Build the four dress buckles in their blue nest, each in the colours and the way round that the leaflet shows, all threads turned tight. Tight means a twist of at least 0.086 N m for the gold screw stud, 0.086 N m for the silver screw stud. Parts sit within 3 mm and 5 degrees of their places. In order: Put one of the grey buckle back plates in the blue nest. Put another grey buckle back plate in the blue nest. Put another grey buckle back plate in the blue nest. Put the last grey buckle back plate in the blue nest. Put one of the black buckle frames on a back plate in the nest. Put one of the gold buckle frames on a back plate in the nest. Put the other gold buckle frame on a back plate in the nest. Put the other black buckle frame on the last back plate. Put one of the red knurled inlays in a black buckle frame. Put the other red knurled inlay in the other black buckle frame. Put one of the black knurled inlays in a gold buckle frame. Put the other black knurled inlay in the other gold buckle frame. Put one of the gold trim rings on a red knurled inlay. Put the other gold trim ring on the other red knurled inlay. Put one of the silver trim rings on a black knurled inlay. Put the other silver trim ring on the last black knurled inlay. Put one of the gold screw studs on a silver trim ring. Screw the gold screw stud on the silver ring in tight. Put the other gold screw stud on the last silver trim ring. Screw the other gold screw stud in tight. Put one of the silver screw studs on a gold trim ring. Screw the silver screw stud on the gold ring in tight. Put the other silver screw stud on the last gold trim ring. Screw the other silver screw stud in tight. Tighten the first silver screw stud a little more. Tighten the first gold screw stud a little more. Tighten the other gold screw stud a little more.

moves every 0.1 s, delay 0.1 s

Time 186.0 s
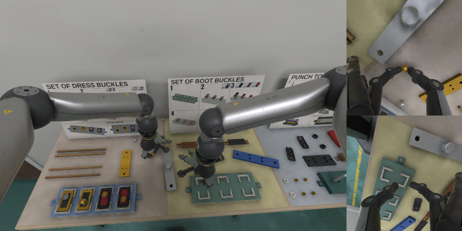C549 R526659309500600500449500586024t500478645i523602629m500520646r477598633e592557316 L477675341500600500435500424011t500515645i523404635m500487647r477407637e418568311 E497549

L499478499i500502502m500508497r500499499
L491469495500497500500e487479499
L479464487500492500500i500501501
L464472477500487500500
L452487471500482500500i500500499
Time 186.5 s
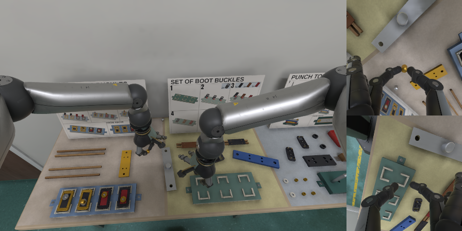C549 R525660309500600500449500586024t500478645i523602629m500520646r477598633e591557316 L470661337500600500442500419011t500515645i523406636m500487647r477409638e411560310 E497549

L446498468500479500500
L444501466499479500500
L445501466499479500500e450498462
L446500466500479500500e453495458
L447499467500479500500
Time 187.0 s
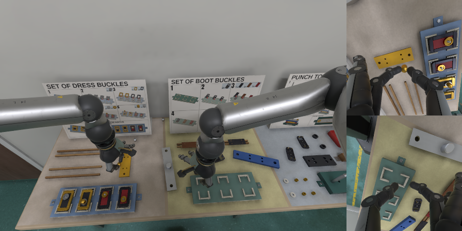C549 R526659309500600500449500586024t500478645i523602629m500520646r477598633e592557316 L442660320500600500477500403011t500515645i523410639m500487647r477409639e384559293 E497549

L447500467500479500500
L446500466499479500500
L446500466499479500500
L447500467500480500500
L449500468500480501500
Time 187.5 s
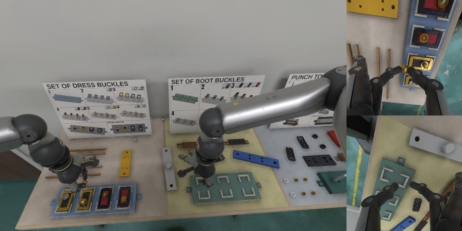C549 R526659310500600500449500586024t500478645i523602629m500520646r477598633e592557317 L413660302501600500516500401011t500515645i523410639m500487647r477409639e362558263 E497549

L457502473500483501500
L470505481500488500500
L484506489499493500500
L494503495
L500500499500500501500
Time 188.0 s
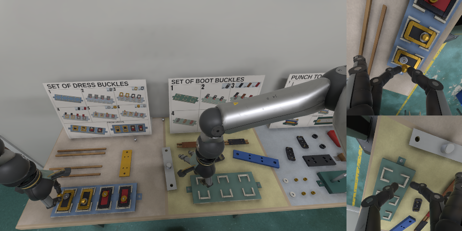C549 R526659310500600500449500586024t500478645i523602629m500520646r477598633e592557317 L396663292501600500539499408011t500515645i523410639m500487647r477409639e356557240 E497549

hold
hold
L505505502
L509511505
L507513503
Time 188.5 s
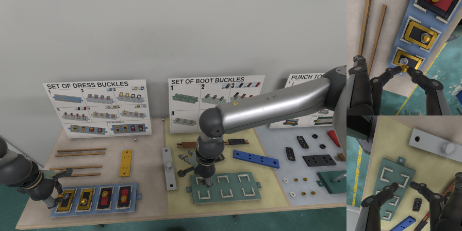C549 R526659310500600500449500586024t500478645i523602629m500520646r477598633e592557317 L397664293500600500539500408011t500515645i523410639m500487647r477409639e356558241 E497549

L504510501
L501505499
hold
hold
hold
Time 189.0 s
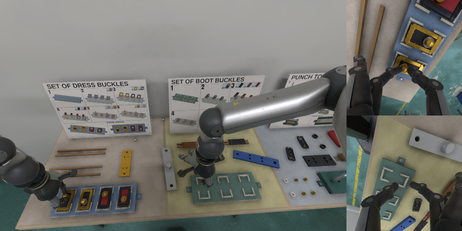C549 R526659310500600500449500586024t500478645i523602629m500520646r477598633e592557317 L398668293500600500539500408011t500515645i523410639m500487647r477409639e356559244 E497549

hold
hold
L502499499
L502500500
L502500500
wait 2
L501499500500511500500
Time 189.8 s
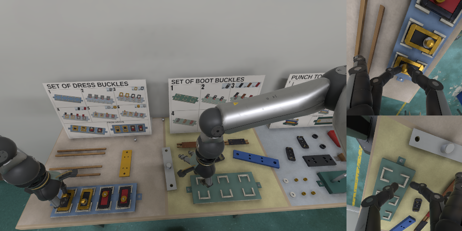C549 R526659310500600500449500586024t500478645i523602629m500520646r477598633e592557317 L398668293500600500539500408010t500515645i523410639m500487647r477409639e357559244 E497549

L501499500500524500500
L502499499500538500500e500497503
L502499499500549500500
L501500500500553500500
L501500500500554501500
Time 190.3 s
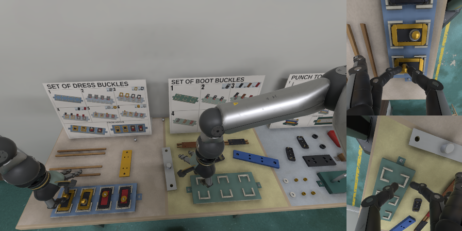C549 R526660310500600500449500586024t500478645i523602629m500520646r477598633e592557317 L398668293500600500486500401011t500516645i523410639m500487647r477409639e357558245 E497549

L501499500500555501500
L501499500500554501500m500506498
L501500500500554500500e500496504
L501500500500555500500
L501499500500554501500
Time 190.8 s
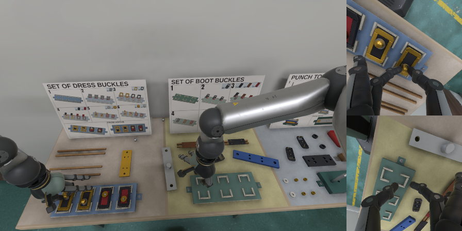C549 R526660310500600500449500586024t500478645i523602629m500520646r477598633e592557317 L398668293500600500409500459011t500516646i523410639m500488647r477409639e357558245 E497549

L501499499500554501500
L501499500500554500500
L501500500500554500500
L501500500500555501500
L501499499500555501500
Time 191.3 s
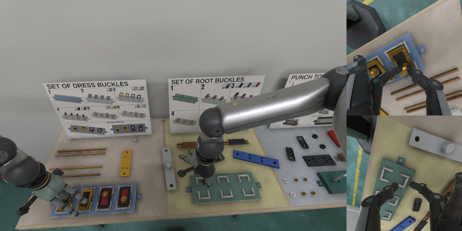C549 R526660310500600500449500586024t500478645i523602629m500520646r477598633e592557317 L398668293500600500417501555011t500516646i523410639m500487647r477409639e357558245 E497549

L501499499500554501500e501498504
L501500499500554501500
L501499500500554500500
L501499499500554500500
L500500500500554501500
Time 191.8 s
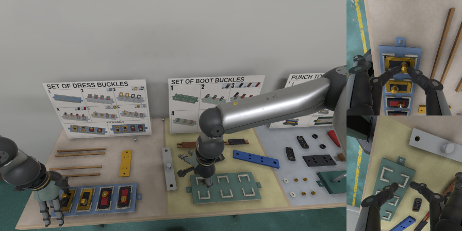C549 R526659310500600500449500586024t500478645i523602629m500520646r477598633e592557317 L398668293500600500504500600011t500515645i523410639m500487647r477409639e357557245 E497549

L500500500500555501500
L501499500500555500500e500498502
L501499500500554500500
L501500501500555501500
L501500500500552501500
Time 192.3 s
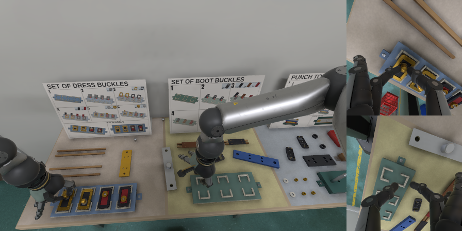C549 R526659310500600500449500586024t500478645i523602629m500520646r477598633e592557317 L398668293500600500587500549011t500515645i523410639m500486647r477409639e357557245 E497549

L501499501500543500500
L501499501500531500500e499497502
L501499500501517500500
hold
hold
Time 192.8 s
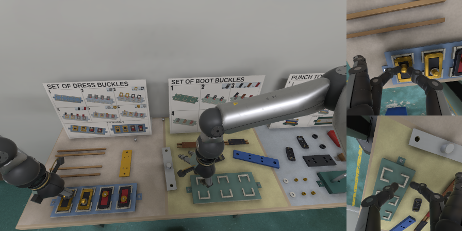C549 R526660310500600500449500586024t500478645i523602629m500520646r477598633e592557317 L398669293500600500599500483011t500515645i523410639m500486647r477409639e357557246 E497549

L501499500500500500500
Lt500497498i500496497m500506498r500497498
L502499500500501500500t500499500i500499499m500502500r500499499
Lt500501500i500499500m500499500r500501500
L501499500500491500500r500501501
L501499499500477500500t500501500i500498499m500499499r500502502
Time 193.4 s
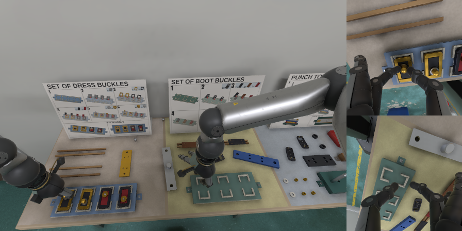C549 R526660310500600500449500586024t500478645i523602629m500520646r477598633e592557317 L398669293500600500598500482012t500515645i523412641m500485648r477409638e357557246 E497549

L501498498500461500500t500502500
L501498497500450500500t500503500m500497500r500501500
L501498498500446499500t500505500i500496497m500496500r500495496
L501498499501444499500t500503500i500494495m500497500r500494496e501499502
L501499499501445500500i500495496m500499500r500488491
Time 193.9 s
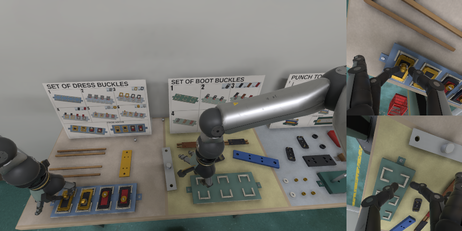C549 R526660310500600500449500586024t500478645i523602629m500520646r477598633e592557317 L398668293500600500585500553018t500518645i523410640m500482647r477412641e357557245 E497549

L501499499500444500500i500491492
L501499498500444500500m500501499r500495496
L501499499500444500500i500492494r500496496
L501499499500443499500r500496496
L502499500501445499500r500496496
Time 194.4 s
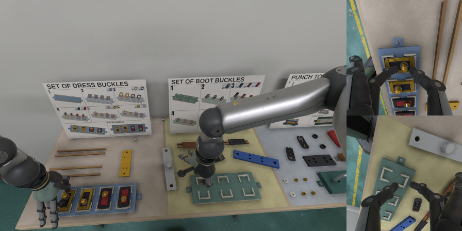C549 R526659310500600500449500586024t500478645i523602629m500520646r477598633e592557317 L398668293500600500497500600020t500520645i523405635m500482646r477403634e357558245 E497549

L501499500501445500500i500496496r500498498e501499504
L501499499500444500500i500496496
L501499500500444500500
L501499499500445499500i500498498r500496497
L501499500500445499500
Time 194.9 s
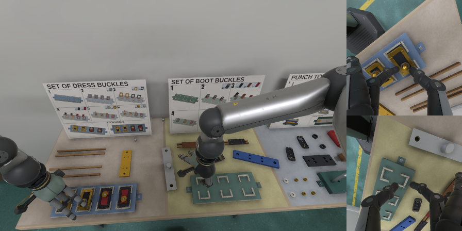C549 R526660310500600500449500586024t500478645i523602629m500520646r477598633e592557317 L398668293500600500412500548020t500520645i523402633m500482646r477405635e357558245 E497549

L501499499500444500500r500495496
L501499499500443500500i500495495r500496496e501500504
L501499500501445500500r500496496
L500499500501445500500
L500499499500444499500r500498498
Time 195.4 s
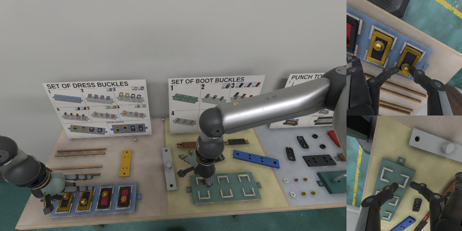C549 R526659310500600500449500586024t500478645i523602629m500520646r477598633e592557317 L399668293500600500414500448020t500520645i523403634m500482646r477401633e357558245 E497549

L500499499500444499500
L501499499500445500500e500499503
L501499499500444500500
L501498500501446500500r500497498
L500499499501455500500
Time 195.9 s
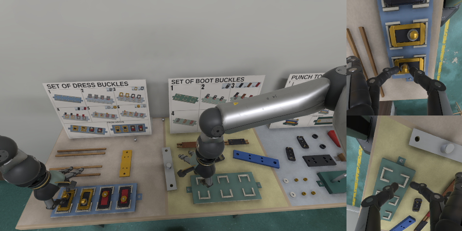C549 R526659310500600500449500586024t500478645i523602629m500520646r477598633e592557317 L398668294500600500501500400021t500520645i523402633m500482646r477403634e357558245 E497549

L500499498500468500500r500496496
L501499499500483500500r500496497
L501499500501494500500
hold
hold
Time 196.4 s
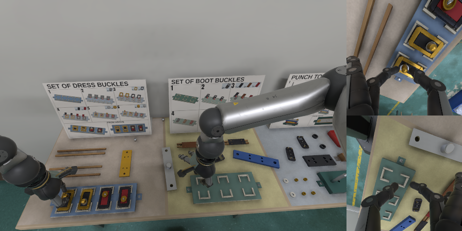C549 R526659310500600500449500586024t500478645i523602629m500520646r477598633e592557317 L398668293500600500550500413021t500520645i523402633m500482646r477398630e357559244 E497549

L500500498500502500500t500497499m500501500
L500501497500503500500t500494499m500504500
hold
Lt500495500m500504500
Lt500501500m500504500
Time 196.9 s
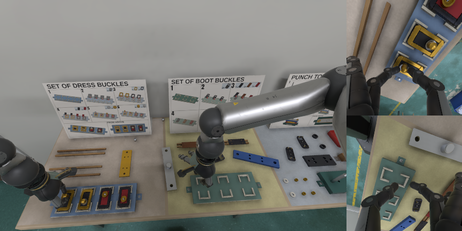C549 R526659310500600500449500586024t500478645i523602629m500520646r477598633e592557317 L398668293500600500548500412014t500516645i523402633m500484646r477398629e356559244 E497549

Lt500499500m500500501
Lt500497498i500496497m500505498r500502502
L501499499500502500500t500495499i500499499r500506505
L501499499500512500500i500501501m500506498
L501499499500524500500i500503503r500505504
L501499499500538501500i500504503r500505504
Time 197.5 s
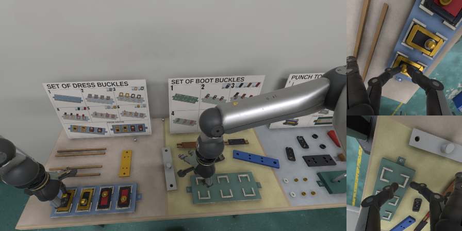C549 R526659310500600500449500586024t500478645i523602629m500520646r477598633e592557317 L398668293500600500541500409011t500515645i523401633m500486646r477402633e356559243 E497549

L501499500500550501500r500505504e501497506
L501499500499554501500i500503502
L501499500499556500500i500503502r500502501
L502499499500556500500t500496498i500504502
L502499499500556500500
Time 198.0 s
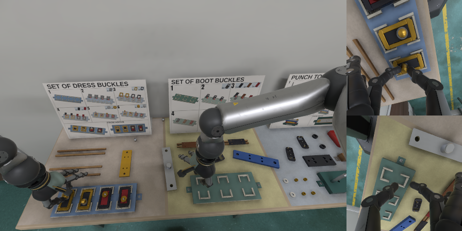C549 R526660310500600500449500586024t500478645i523602629m500520646r477598633e592557317 L398669293500600499455500410011t500515645i523406636m500486647r477408638e357558245 E497549

L502499499500555501500i500503502r500502501
L502499498500555501500
L501499498500556501500e500497503
L501500498500556501500
L501499499500556500500
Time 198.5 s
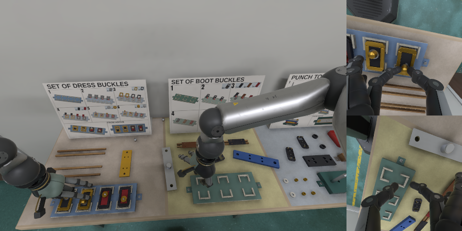C549 R526660310500600500449500586024t500478645i523602629m500520646r477598633e592557317 L398669293500600500400500494011t500515645i523410639m500486647r477410639e357558245 E497549

L501499499499556500500
L501500499500556501500
L501500499500556501500
L501499498500555501500
L501499498500555500500e501497503
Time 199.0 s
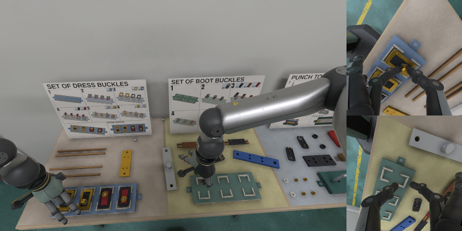C549 R526660310500600500449500586024t500478645i523602629m500520646r477598633e592557317 L398669293500600500445500583011t500515645i523411639m500487646r477410639e357558245 E497549

L501499498500556500500
L501499499500556501500
L501500499500555501500
L501500499499556501500
L501499499500556501500
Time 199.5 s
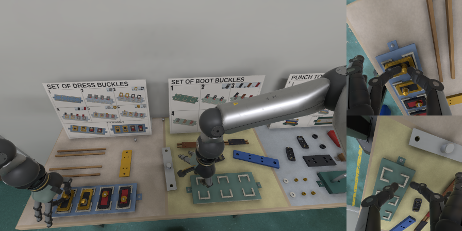C549 R526660310500600500449500586024t500478645i523602629m500520646r477598633e592557317 L398669293500600500543500590011t500516645i523411639m500487646r477410639e357557245 E497549

L501499499500556500500
L500499499500556500500e500497502
L500499499500554501500
L501499500500544501500
L501499499500531500500
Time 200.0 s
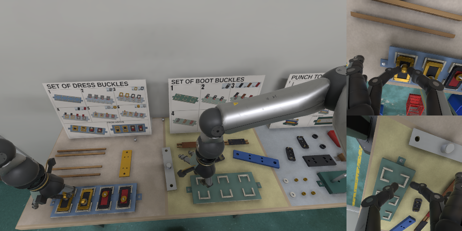C549 R526659310500600500449500586024t500478645i523602629m500520646r477598633e592557317 L398669293500600500600500509011t500515645i523411639m500487647r477410639e357557245 E497549

L501499499500517500500
L501499499500506500500
hold
hold
L501499499500501500500t500497499m500504498r500501501
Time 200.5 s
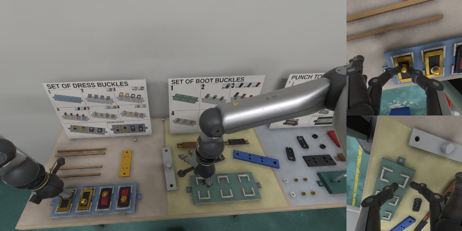C549 R526659310500600500449500586024t500478645i523602629m500520646r477598633e592557317 L398669293500600500598500479011t500515645i523411639m500486647r477410639e357557245 E497549

Lt500499500m500501500r500501500
L501499499500491500500t500501500m500499500r500500499
L501498499500478500500r500499499
L500498499500464500500t500501500m500499500
L500498499501453500500t500501500m500499500r500499500
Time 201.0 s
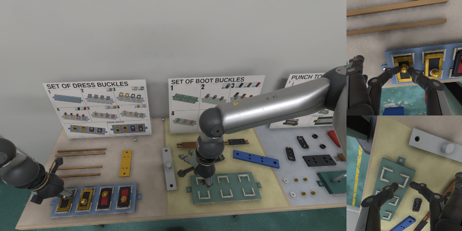C549 R526659310500600500449500586024t500478645i523602629m500520646r477598633e592557317 L398668293500600500600500493014t500516645i523411639m500485647r477411638e357557245 E497549

L501499498501449500500t500504500m500497500
L502499499500448500500
L502499499500448500500t500502500i500497498r500498499e501499506
L501498500500448500500t500501500i500492494r500493495
L501498500501448500500i500490493r500491493
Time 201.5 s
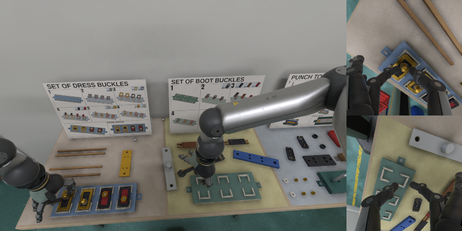C549 R526659310500600500449500586024t500478645i523602629m500520646r477598633e592557317 L398668292500600500565500576020t500519645i523410639m500482647r477409638e357557245 E497549

L501499498501448500500i500491493r500492493
L501499498500448499500i500494495r500494495
L502499499500449499500r500496497
L502499500500448500500e500500504
L501499500500448500500i500497498
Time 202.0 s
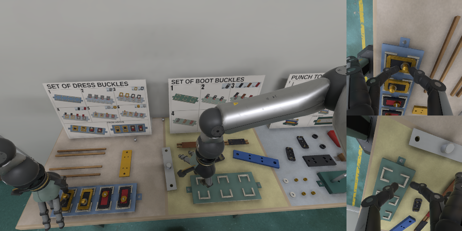C549 R526659310500600500449500586024t500478645i523602629m500520646r477598633e592557317 L398668292500600500473500596020t500520645i523401633m500482647r477398630e357558244 E497549

L501499500501447500500
L501499499501448500500i500496496
L501499499500448500500e500498504
L501499499500447499500i500498498
L501499500500447499500
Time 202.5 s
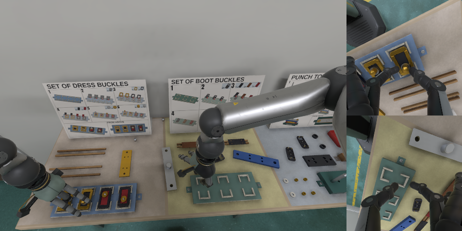C549 R526660310500600500449500586024t500478645i523602629m500520646r477598633e592557317 L398668293500600500405500532020t500520645i523398630m500482647r477398629e357558245 E497549

L500500499500449500500
L500499500501448500500
L501499500501448500500
L501499499500448500500
L501499499500448499500e500498503
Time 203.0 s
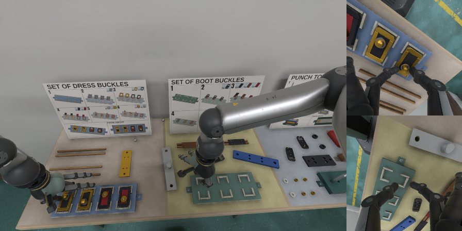C549 R526660310500600500449500586024t500478645i523602629m500520646r477598633e592558317 L398669293500600500421500439020t500520645i523397629m500482647r477398629e357559244 E497549

L500499499500447499500
L500498500501448500500
L500499499500448500500
L501499499500450500500
L501499499500459500500
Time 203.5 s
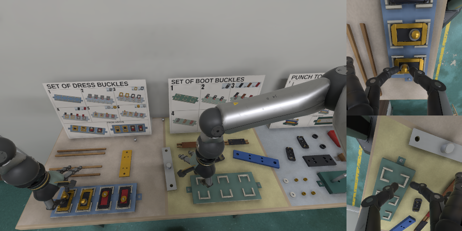C549 R526659310500600500449500586024t500478645i523602629m500520646r477598633e592557317 L398668293500600500506500400020t500520645i523397629m500482647r477398629e357558244 E497549

L501499499501470500500
L501499499501484500500
hold
hold
L500499499500502500500t500498500m500502500
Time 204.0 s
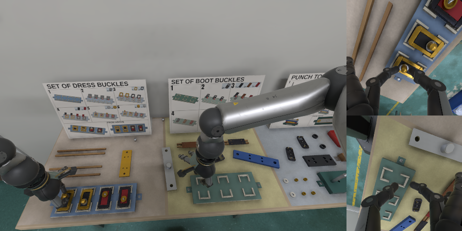C549 R526659310500600500449500586024t500478645i523602629m500520646r477598633e592557317 L398668293500600500550500414020t500520645i523397629m500482647r477398629e356559244 E497549

L499500499500503500500t500495500m500506500
Lt500495500
Lt500495500m500506500
Lt500499500m500503500
Lt500497499i500502502m500506498r500502501
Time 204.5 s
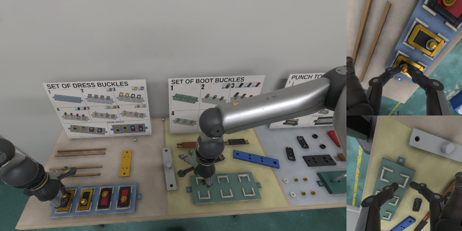C549 R526659310500600500449500586024t500478645i523602629m500520646r477598633e592557317 L397668293500600500548500412012t500516645i523397629m500486648r477398629e356559243 E497549

Lt500496498i500505504m500507497r500505504
L501499500500502500500t500494498i500506505m500508497r500506505
L501499499500511500500i500506505r500505504
L501499499500524500500i500506505r500506504
L501499499500538501500i500506505r500507505
L501499499500550501500e501497506
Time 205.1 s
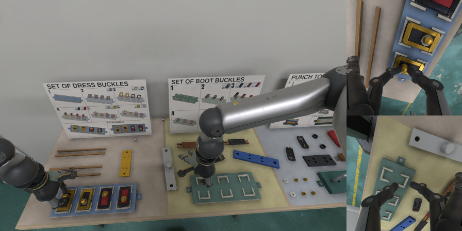C549 R526659310500600500449500586024t500478645i523602629m500520646r477598633e592557317 L397668293501600500525500403010t500515645i523405636m500487647r477406636e356559243 E497549

L502499499500555501500
L501499500500556500500i500500499r500502502
L501500499499556500500
L501499499499555501500i500500499
L501499499500555501500i500503502r500499499
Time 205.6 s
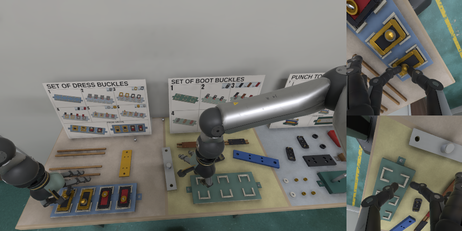C549 R526659310500600500449500586024t500478645i523602629m500520646r477598633e592557317 L398668293501600500430500428010t500515645i523408637m500487647r477410639e356558244 E497549

L501499498500556501500
L501499498500555501500
L501500498500556500500r500501500e501497504
L501500498500556500500
L501499499500556501500
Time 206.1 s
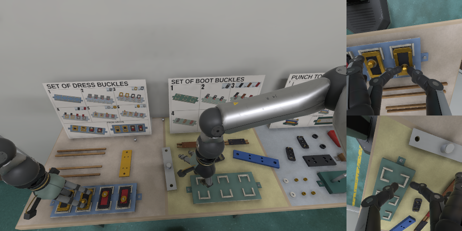C549 R526659310500600500449500586024t500478645i523602629m500520646r477598633e592557317 L398669293500600500403500524010t500515645i523411640m500487647r477410639e357558244 E497549

L500499498500555501500
L500499499500555501500
L501500499500556501500
L501500499500556501500
L500499499500555501500e501497504
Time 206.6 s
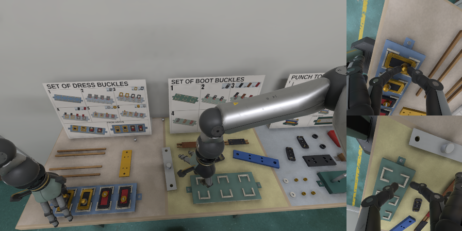C549 R526659310500600500449500586024t500478645i523602629m500520646r477598633e592557317 L398669293500600500471500596010t500515645i523412640m500487647r477411639e356558244 E497549

L500499499500556501500
L500499499500556501500
L500500499499556500500
L500500499499556500500
L500499499500555501500
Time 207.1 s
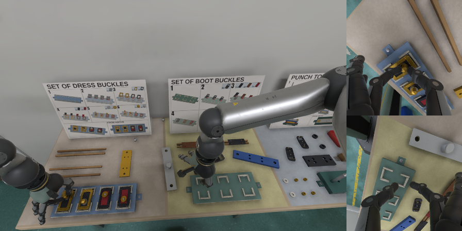C549 R526660310500600500449500586024t500478645i523602629m500520646r477598633e592557317 L397669293500600500561500580010t500515645i523412640m500487647r477411639e356557245 E497549

L500499499500555501500
L501500500500554500500
L501500500500544500500e500497504
L501499500500532500500
L501499500500517500500
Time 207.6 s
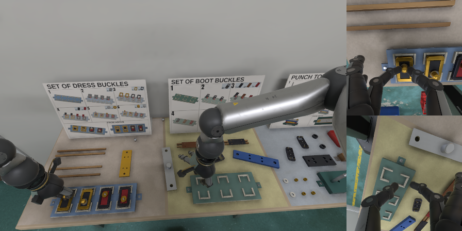C549 R526660310500600500449500586024t500478645i523602629m500520646r477598633e592557317 L397669293500600500599500489010t500515645i523412640m500487647r477411639e357557245 E497549

L501500499500506500500
hold
hold
L501499499500501500500t500496499m500505498
Lt500499500m500502500
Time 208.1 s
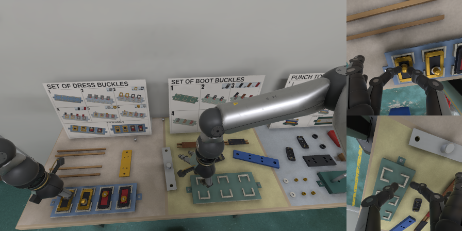C549 R526659310500600500449500586024t500478645i523602629m500520646r477598633e592557317 L397669293500600500598500480010t500515645i523412640m500487647r477411639e357557245 E497549

L501499499500491500500t500501500m500499500
L501499499501478500500
L500499499501464500500t500501500
L500498499500454500500t500501500m500499500
L501498499500448500500t500503500m500497500
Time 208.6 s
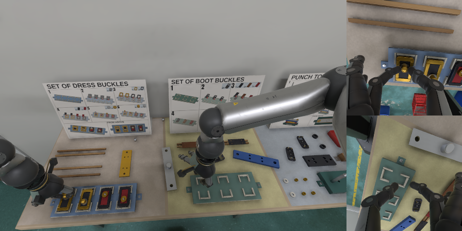C549 R526659310500600500449500586024t500478645i523602629m500520646r477598633e592557317 L397669293500600500598500519014t500517646i523412640m500486647r477411639e356557244 E497549

L501499499500448500500t500505499i500495497m500495499r500496497
L501499499501448500500i500491494r500491494
L501499499501448500500t500501500i500490492m500498500r500491494e500498503
L502499499500448499500i500492493r500493495
L502498500500448499500t500499500i500494495r500495496
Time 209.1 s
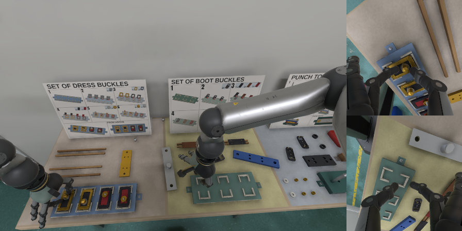C549 R526659310500600500449500586024t500478645i523602629m500520646r477598633e592557317 L397668293500600500540500592022t500521645i523403634m500481647r477403633e357557244 E497549

L501499498500448500500r500496496
L501499499500448500500
L501499499500448500500i500499499
L501499500501447500500
L501499500501448500500e501499504
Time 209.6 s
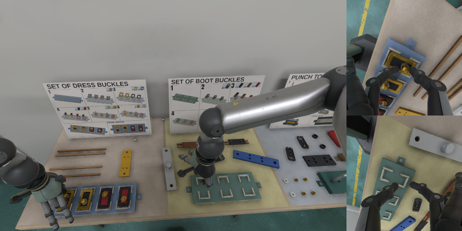C549 R526659310500600500449500586024t500478645i523602629m500520646r477598633e592557317 L398668293500600500446500584021t500520645i523398629m500481647r477398629e357558244 E497549

L501499499500448500500
L502499500500448499500
L501499499500447499500
L500499499500448500500r500500501
L501499500500448500500
